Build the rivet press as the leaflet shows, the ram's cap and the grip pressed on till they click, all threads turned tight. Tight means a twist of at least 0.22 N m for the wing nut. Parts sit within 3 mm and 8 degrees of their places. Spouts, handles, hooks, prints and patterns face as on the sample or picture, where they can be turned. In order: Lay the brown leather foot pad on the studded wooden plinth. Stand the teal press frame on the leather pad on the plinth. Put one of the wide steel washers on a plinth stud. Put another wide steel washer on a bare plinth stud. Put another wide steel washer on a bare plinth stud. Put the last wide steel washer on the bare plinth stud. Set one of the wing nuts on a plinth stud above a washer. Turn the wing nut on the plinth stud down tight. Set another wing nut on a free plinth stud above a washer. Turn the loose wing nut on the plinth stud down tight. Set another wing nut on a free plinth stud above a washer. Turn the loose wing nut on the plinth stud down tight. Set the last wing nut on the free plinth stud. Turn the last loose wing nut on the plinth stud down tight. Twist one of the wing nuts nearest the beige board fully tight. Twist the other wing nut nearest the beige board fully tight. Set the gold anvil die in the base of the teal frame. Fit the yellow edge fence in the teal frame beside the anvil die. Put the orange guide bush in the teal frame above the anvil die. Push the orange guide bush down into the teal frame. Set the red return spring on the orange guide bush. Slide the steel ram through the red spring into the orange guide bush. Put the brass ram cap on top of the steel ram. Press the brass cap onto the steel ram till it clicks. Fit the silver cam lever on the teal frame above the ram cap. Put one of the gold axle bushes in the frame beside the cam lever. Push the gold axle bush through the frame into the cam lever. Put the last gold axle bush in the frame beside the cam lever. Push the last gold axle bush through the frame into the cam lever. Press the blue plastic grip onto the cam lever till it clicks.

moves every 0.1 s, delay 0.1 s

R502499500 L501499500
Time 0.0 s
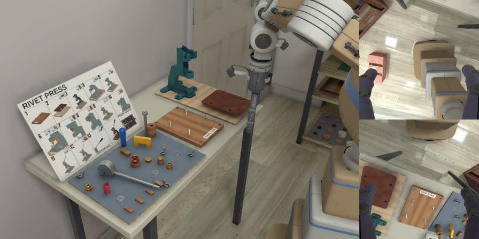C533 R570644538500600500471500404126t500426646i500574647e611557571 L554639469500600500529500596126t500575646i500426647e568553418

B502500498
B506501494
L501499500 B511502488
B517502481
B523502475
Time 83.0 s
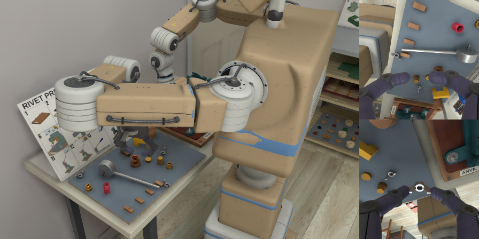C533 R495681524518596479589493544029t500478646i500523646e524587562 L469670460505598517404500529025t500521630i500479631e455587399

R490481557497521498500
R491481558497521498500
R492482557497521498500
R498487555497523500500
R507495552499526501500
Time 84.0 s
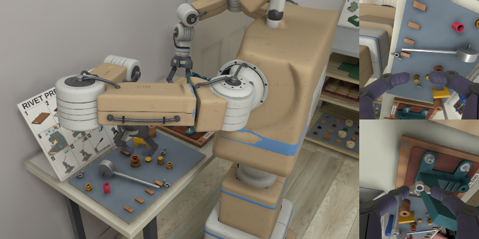C533 R502680573490596474589497455029t500478646i500523646e556590597 L469670460505598517404500529025t500521630i500479631e455587398

R515525499503512500500e510511503
R505522495502506500500e497511499
R499518493e492510496 Le500498500
R499510495
hold
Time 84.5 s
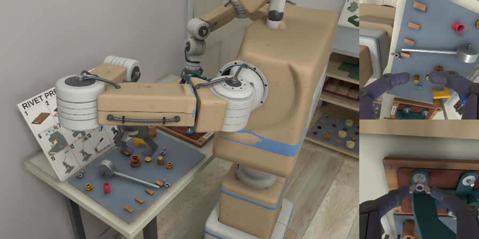C533 R507693572486597480581500441029t500478646i500523646e563597600 L469670460505598517404500529025t500521630i500479631e455587399

hold
hold
R501499499
hold
hold
R501498498
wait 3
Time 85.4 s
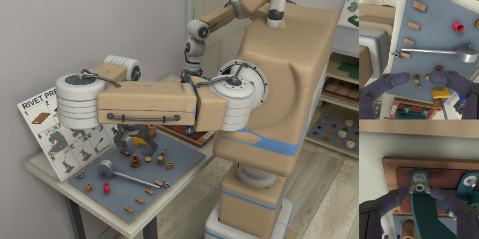C533 R507693572485597480581500441029t500478646i500523646e563598600 L469670460505599517404500529025t500521630i500479631e455586399

hold
hold
R500499498
hold
hold
R501498499
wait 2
R501499499502500499500
R501500499503500499500
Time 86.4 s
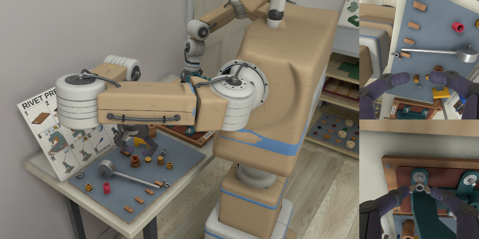C533 R507693572486597480581500441029t500478646i500523646e562598600 L469670460505599517404500529025t500521630i500479631e455586399

R500502499503500499500
R501503500
R501505500
R501506499
hold
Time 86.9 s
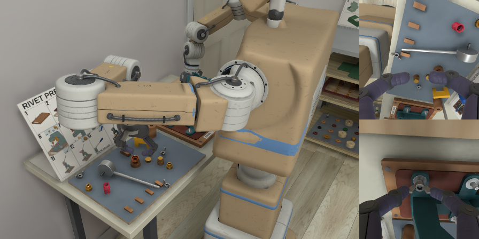C533 R507696572487598484581501441029t500478646i500523646e560598599 L469670460505599517404500529025t500521630i500479631e455586399

R501500499
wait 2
Rt500508498i500488497
Rt500501500i500499500
Rt500498500i500502500
Rt500496500i500504500
Rt500493500i500506500
Rt500493500i500506501
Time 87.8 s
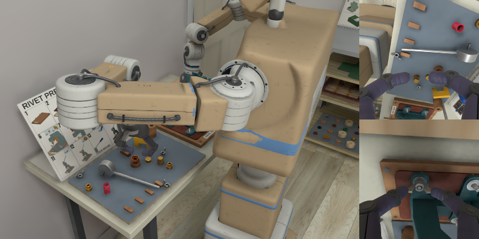C533 R507696572487598483581501441034t500475646i500526646e560599599 L469670460505599517404500529025t500521630i500479631e455586399

Rt500496500i500503501
Rt500499500
hold
hold
R497500498498500501500
R492501496497500502500
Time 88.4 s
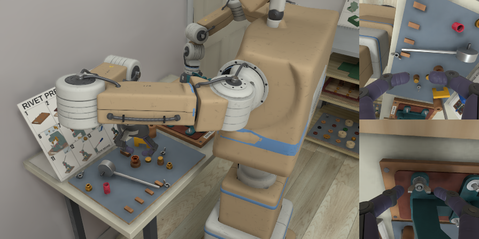C533 R507696572487598483581501441045t500469646i500530647e560599599 L469670460505598517404500529025t500521630i500479631e455586399

R487500497498500501500
R483499499
R482498504
R483498509
R489498513
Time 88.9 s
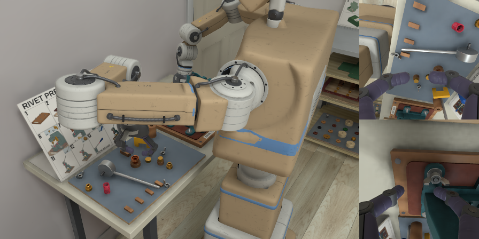C533 R499697572486597480581500441045t500469646i500530647e555600596 L469670460505599517404500529025t500521630i500479631e455586399

R496498516
R503499518
R508499517
R515500512
R520500507i500497499
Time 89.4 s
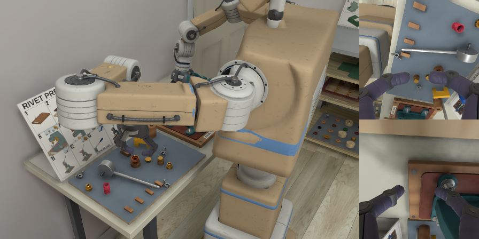C533 R498697580485597480580500441046t500469646i500532647e555600596 L469670460505598517404500529025t500521630i500479631e455586399

R522501497
R519500488
R510499481i500503501
R501498479i500504501
R492498481
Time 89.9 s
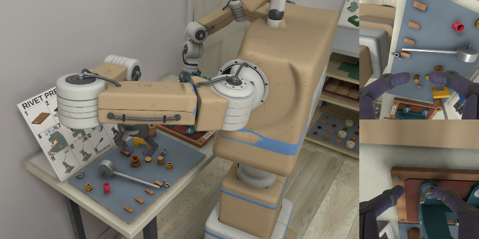C533 R505697576486597481581500441042t500469646i500527646e562600599 L470670460505599517404500529025t500521630i500479631e455586399

R486498486i500504501
R482499494
R482499502
R486499511i500499499
R492498516i500497499
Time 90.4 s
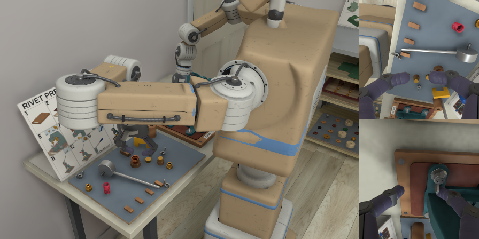C533 R498697573486597480581500441049t500469646i500534647e555601596 L469670460505598517404500529025t500521630i500479631e455586399

R500498518i500496499
R506499517i500494499
R513499513i500493499
R519499509i500493499
R522500501i500495499e514495507
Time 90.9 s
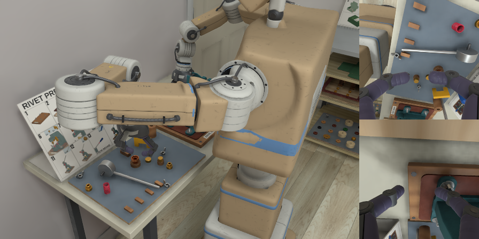C533 R498697580485597480580500441047t500469646i500532646e556601596 L469670460505598517404500529025t500521630i500479631e455586399

R521500491e512497506
R513499483i500502501
R505499478i500504501
R495499479i500505502
R488499484i500505502
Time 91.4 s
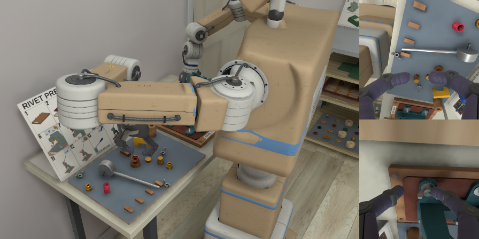C533 R505697575486597481581500441040t500469646i500526646e561600599 L469670460505599517404500529025t500521630i500479631e455586399

R483498491i500505501
R482498499
R484498508
R489498514i500498500
R496498517i500496500
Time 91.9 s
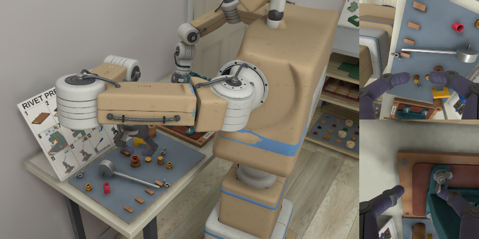C533 R497697574486597480581500441049t500469646i500535647e554601595 L469670460505598517404500529025t500521630i500479631e455586399

R503499518i500495499
R511499516i500494499
R517499511i500493499
R521500504i500494499
R521500494
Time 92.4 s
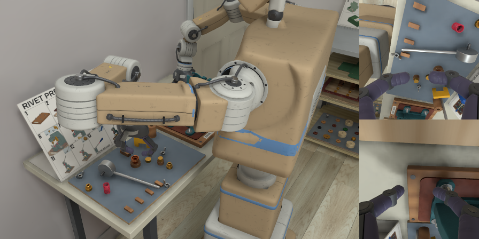C533 R500697581485597481580500440042t500469646i500528646e557600597 L469670460505598517404500529025t500521630i500479631e455586399

R516500485
R508499480i500503501
R499499479i500504501
R491499482i500505501
R484498488i500506501
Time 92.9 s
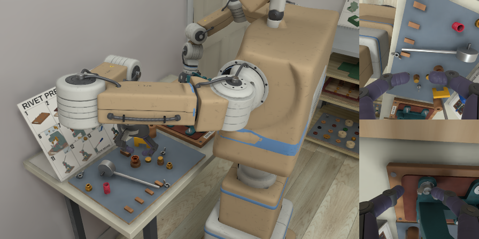C533 R505698574486597481581500441042t500469646i500527646e561601599 L469670460505599517404500529025t500521630i500479631e455586399

R481498496
R483498505i500501500
R487499512
R494499516i500497500
R501499518i500496499
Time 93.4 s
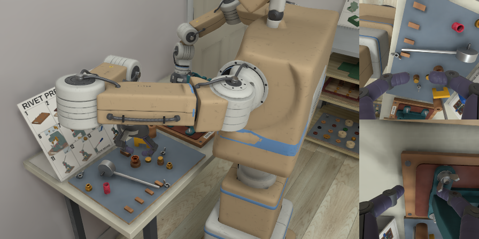C533 R496698575486597480581500441049t500469646i500535647e554601595 L469670460505598517404500529025t500521630i500479631e455586399

R509498517i500495499
R515499513i500494499e510497506
R520499506i500494499e513495507
R521500498
R517500489
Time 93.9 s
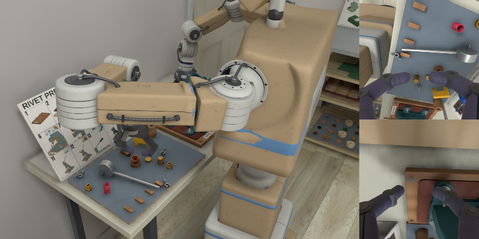C533 R502697581486597481580500441041t500469646i500527646e558600597 L469670460505598517404500529025t500521630i500479631e455586399

R511500483i500503501
R505498487
R502498494i500505502
Ri500505502
Ri500506501
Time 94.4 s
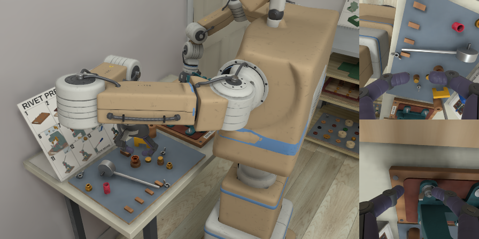C533 R505698577486597481581500441042t500469646i500527646e561600599 L469670460505599517404500529025t500521630i500479631e455586399

hold
Ri500505500
R500499496
R499499494
R498499493
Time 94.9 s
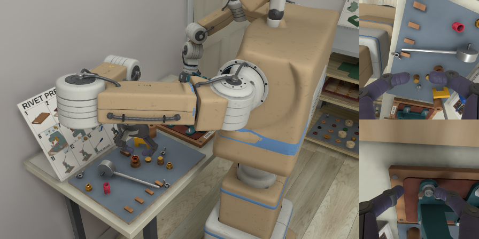C533 R505698576486597481581500441046t500469646i500531647e561600599 L469670460505599517404500529025t500521630i500479631e455586399

R498498493
hold
Ri500501500
hold
Ri500499500
R500499499
R499499498i500498500
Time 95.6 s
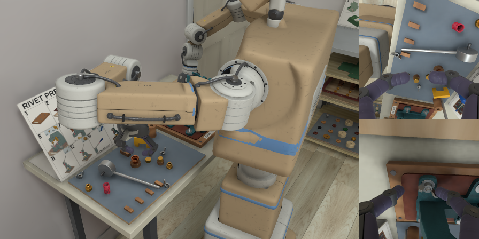C533 R505698574486597481581500441047t500469646i500533647e560600598 L469670460505599517404500529025t500521630i500479631e455586399

R497499497
R496499497i500497500
R496499497
hold
Ri500496500
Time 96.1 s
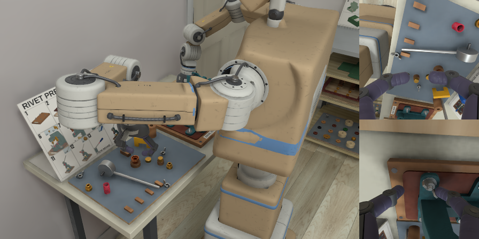C533 R503698573486597481581500441047t500469646i500532647e558600598 L469670460505599517404500529025t500521630i500479631e455586399

hold
hold
R498498497i500496500
R496497496
R495497496i500496499
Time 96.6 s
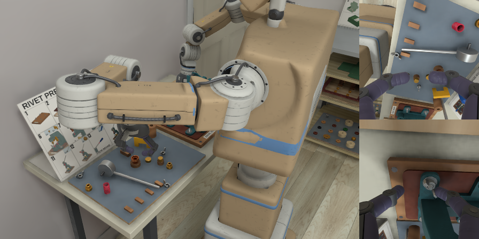C533 R503698573486597480581500441046t500469646i500531647e558600597 L469670460505599517404500529025t500521630i500479631e455586399

R494498497i500495499
hold
Ri500494499
hold
Ri500493499
hold
R497498500i500492498
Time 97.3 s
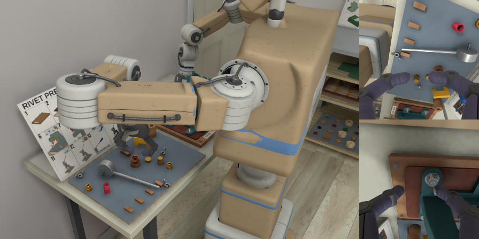C533 R501698572486597480581500441047t500469646i500532647e556601597 L469670460505599517404500529025t500521630i500479631e455586399

hold
R497498500i500491498
hold
Ri500490498
Ri500489498
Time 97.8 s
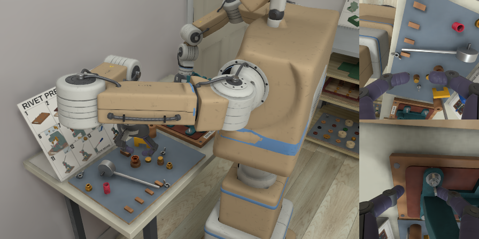C533 R501698572486597480581499441048t500469646i500533647e556601596 L469670460505599517404500529025t500521630i500479631e455586399

hold
R497498500
R496499501i500488498
hold
Ri500487498
hold
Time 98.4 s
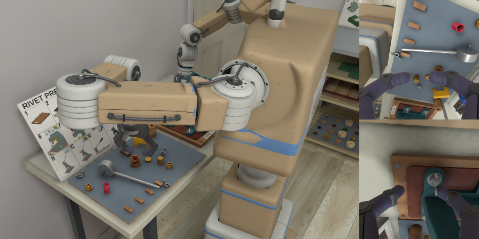C533 R500698573486597480581499441048t500469646i500533647e555601596 L469670460505599517404500529025t500521630i500479631e455586399

Ri500486498
Ri500486497
R497498500i500485497
R496498500
Ri500484497
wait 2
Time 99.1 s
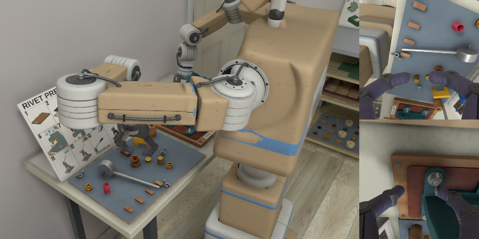C533 R500698573487597480581499441047t500469646i500533647e555601596 L469670460505599517404500529025t500521630i500479631e455586399

R500497498i500483497
R503497496
R503497497i500484497
hold
Ri500489497
Ri500490497
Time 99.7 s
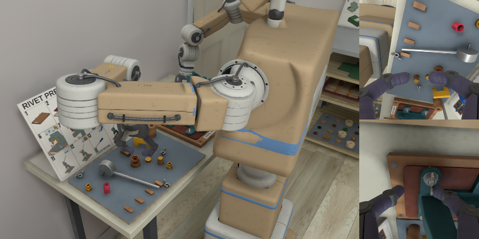C533 R502698572486597480581500441041t500469646i500526646e556601597 L469670460505599517404500529025t500521630i500479631e455586399

R498496500i500491497
R498490500i500492497
R499483501
R502478504i500493498
R507478507i500497499
R508480509i500506502
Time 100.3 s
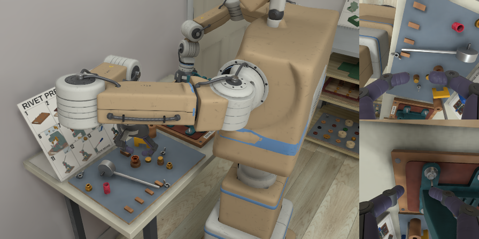C533 R501693572486597481581500441036t500469646i500521644e558598598 L469670460505598517404500529025t500521630i500479631e455586399

R508485508i500509502
R505491504i500508502
Ri500505501
hold
hold
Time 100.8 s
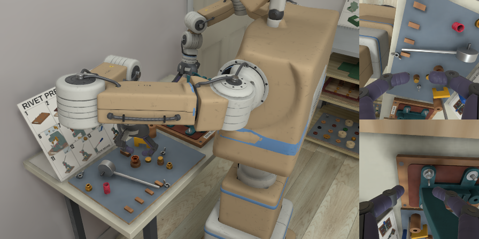C533 R504686576486597481581500441043t500469646i500529647e562594600 L469670460505599517404500529025t500521630i500479631e455586399

R494490498503494500500t500506500i500494500
R487481495506488501500t500512500i500488500
R479473489508483502500t500512500i500488500
R473469482508481502500t500505498i500493498
R471472471506485502500t500515494i500478491
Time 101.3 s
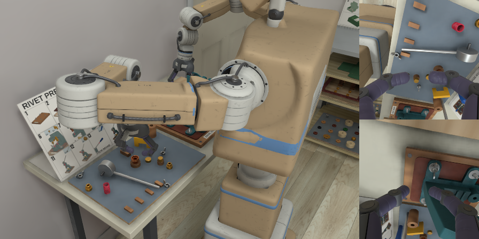C533 R499680574487598485588505454025t500479646i500521647e556590597 L469670460505599517404500529025t500521630i500479631e455586399

R473480461501492501500t500506498i500492497e468487477
R480493454495502500500t500514495i500481492
R484502447491510499500t500494503i500508504
R488510444488515499500t500493504i500510505
R491512444488515499500
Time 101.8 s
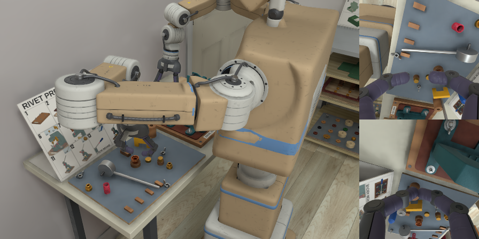C533 R486673553487598483592505460000t500490642i500505641e542586586 L469670460505598517404500529025t500521630i500479631e455586399

R494515445490512500500
R496518445494508500500
R499521447499501500500
R501523448502495499500i500501500
R503524450505492499500e474512456
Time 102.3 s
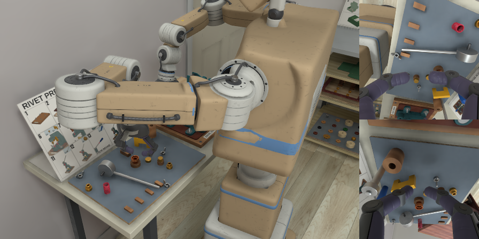C533 R482682524485595473583498445016t500483646i500516646e532598576 L469670460505599517404500529025t500521630i500479631e455586399

R504523456506492499500e479510457
R504520470505493500500e486511466
R503517485e494509481
R503510495e498506492
hold
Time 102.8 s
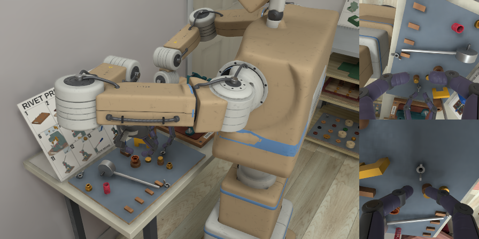C533 R483695504489597479589500455017t500483646i500516646e523604557 L469670459505598517404500529025t500521630i500479631e455586399

hold
hold
hold
hold
hold
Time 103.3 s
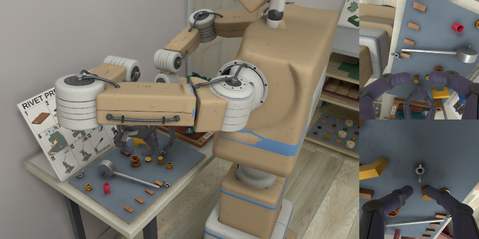C533 R483696504489597478589500455017t500483646i500516646e523604557 L469670460505598517404500529025t500521630i500479631e455586399

R502499502
hold
hold
hold
R502508500500499500500
R502516500
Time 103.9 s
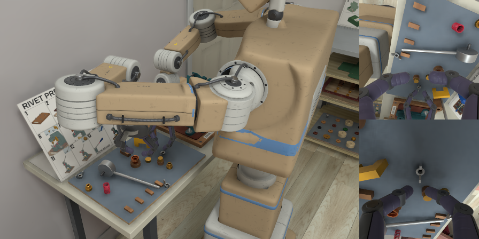C533 R483696504489597478589500455017t500483646i500516646e523604557 L469670460505598517404500529025t500521630i500479631e455586399

R502518500
R501512501
R502506501
hold
hold
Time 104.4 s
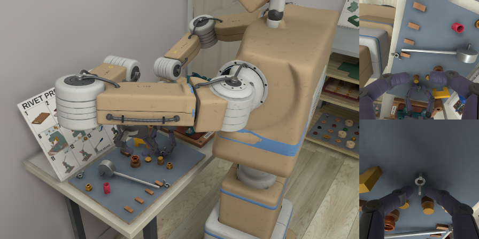C533 R484703504490597478590500456017t500483646i500516646e523609555 L469670460505598517404500529025t500521630i500479631e455586399

hold
Rt500506499i500495500
hold
Rt500506500
Rt500504500i500495500
Rt500504500i500495500
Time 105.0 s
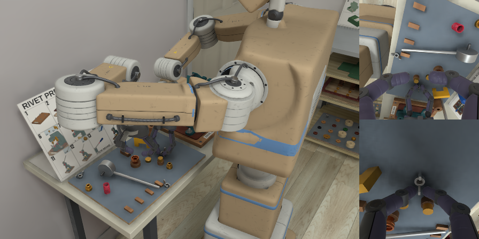C533 R484703504489597478590500456008t500488646i500513646e523609556 L469670460505598517404500529025t500521630i500479631e455586399

Rt500505500i500495500
Ri500495500
Rt500505497i500492496
Rt500510494i500483491
Rt500515491i500476486
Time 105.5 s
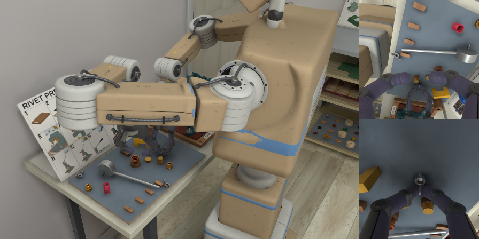C533 R484703504489597478590500456000t500492646i500509647e523609556 L469670460505598517404500529025t500521630i500479631e455586399

Ri500478487
Ri500478488
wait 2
Lt500502503i500498502
Lt500512511i500487511
Lt500531517i500468517
Lt500544514i500459514
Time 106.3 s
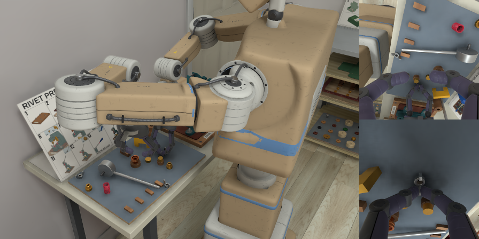C533 R484703504489597478590500456000t500493645i500507646e523609556 L469670460505598517404500529032t500525634i500476634e455586399

Lt500539505i500464506
Lt500524499i500475499
hold
hold
hold
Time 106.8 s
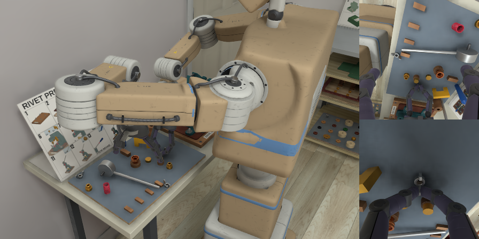C533 R484703504489597478590500456000t500493645i500507646e523609556 L469670460505598517404500529126t500574646i500428647e455586399

R500488502500499500500 Lt500488500i500511500
R498477506500497500500
R491471518500490498500 Lt500489499i500511499
R485470531500483496500 Lt500493499i500510499
R487467541499482494500 Lt500494500i500511500
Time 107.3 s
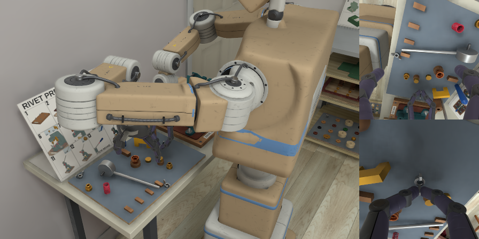C533 R482696508492597478592499462000t500493645i500507646e523604557 L469670460505598517404500529108t500562646i500438647e455586399

R495463548498484494500 Lt500495500i500512500
R509463549497489494500 Lt500494500i500512500
R520466548496494493500 Lt500493500i500512500
R525466548496497492500 Lt500492500i500512500
R527467547496499492500 Lt500492500i500512500
